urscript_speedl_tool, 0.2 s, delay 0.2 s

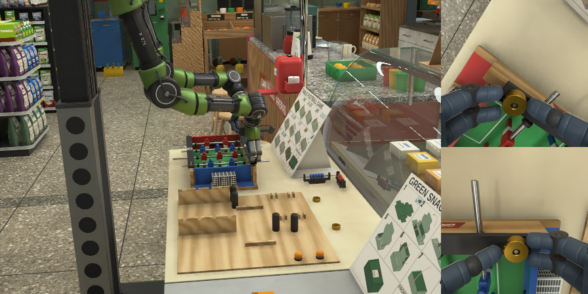R 96 671 1910, 1 100 -1, 18 -1 -98, 25, tips 0 -22 129, 12 20 131, -12 21 131. L 68 671 2267, -1 100 0, 61 1 -79, 24, tips 0 21 130, 12 -20 131, -12 -20 130. Base. Camera 1559, -1 31 95, 100 4 0

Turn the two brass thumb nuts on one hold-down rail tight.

speedl(in_tool([0.000, 0.000, 0.000, 0.01, 0.02, -1.70]), a=5) # right
rq_move(204) # right
set_thumb([0.000, 0.000, 0.000]) # right
set_index([0.000, 0.000, 0.000]) # right
set_middle([0.000, 0.000, 0.000]) # right
speedl(in_tool([0.003, 0.000, 0.000, 0.00, -0.01, -1.71]), a=5) # left
rq_move(207) # left
set_thumb([0.000, 0.000, 0.000]) # left
set_index([0.000, 0.000, 0.000]) # left
set_middle([0.000, 0.000, 0.000]) # left
set_base([0.000, 0.000, 0.00])
